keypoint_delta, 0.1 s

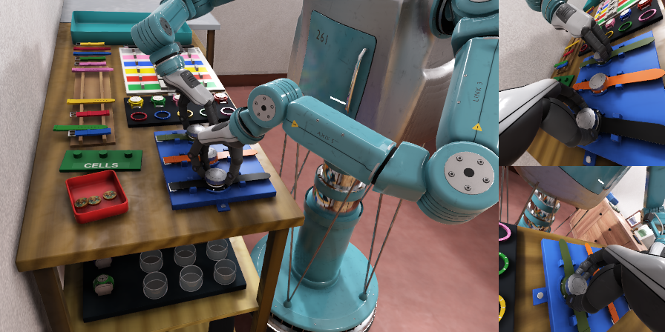R -75 457 786, 0 100 0, 88 0 -47, 38, tips 15 21 124, 24 73 125, 7 74 125. L -16 457 616, 0 100 0, 88 0 -47, 38, tips 15 -20 124, 23 -73 125, 6 -73 125. Base. Camera 1297, 6 57 82, 99 -11 0

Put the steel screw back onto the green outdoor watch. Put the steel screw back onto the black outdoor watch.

R500503499515500495486500505t501512498i500493499m500494498 L500504500486500505514500495t500487497i500506499m500506498
